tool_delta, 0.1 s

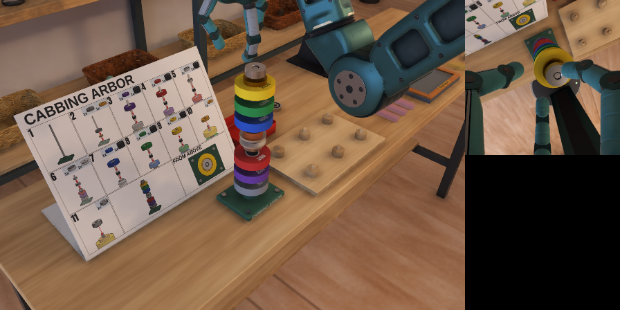R 14 326 738, 2 99 16, 99 1 -15, 51, tips 0 -34 152, 29 17 152, -29 17 152. Base. Camera 694, 0 61 79, 100 0 0

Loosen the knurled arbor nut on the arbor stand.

R506525512498486520501t500499500i500500500m500500500 B500500500
